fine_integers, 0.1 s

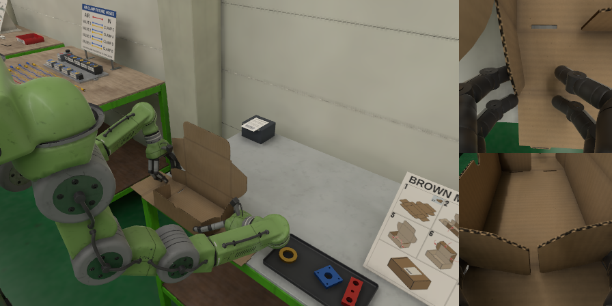R 507 -97 827, 1 91 -42, 100 -1 0, 126, tips 19 -84 138, 18 82 139, -18 81 141, -18 -84 140. L 553 198 834, 6 -33 -94, -100 0 -6, 38, tips 19 27 147, 18 -27 147, -18 -27 147, -18 27 147. Base. Camera -73 -672 1614, 63 56 -54, 67 -75 0
50673,-9742,82673,-15316,-15142,-9756,12610,1855,-8373,13837,1842,8162,13910,-1842,8136,14079,-1842,-8369,13964,55270,19831,83375,20571,-20749,4113,3840,1888,2700,14687,1842,-2740,14668,-1842,-2727,14661,-1842,2717,14655,0,0,0

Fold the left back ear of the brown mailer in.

50647,-9694,82517,-15296,-15141,-9753,12610,1847,-7190,14328,1842,6169,14613,-1842,2534,14785,-1842,-2487,14850,52553,18559,83393,20918,-21008,2867,3771,1884,2703,14692,1842,-2771,14656,-1842,-2753,14667,-1842,2743,14661,8,-2,-4
